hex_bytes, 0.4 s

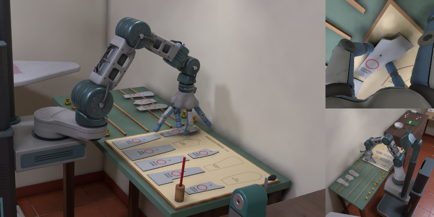R 128 752 1775, 0 100 0, 37 0 -93, 44, tips 0 -30 158, 116 0 145, 0 33 157, -112 0 147. Base. Camera 770, 2 35 93, 100 -7 0

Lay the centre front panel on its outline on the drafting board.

800800800800800800AB58007B780380080080080084B802800800800800800800
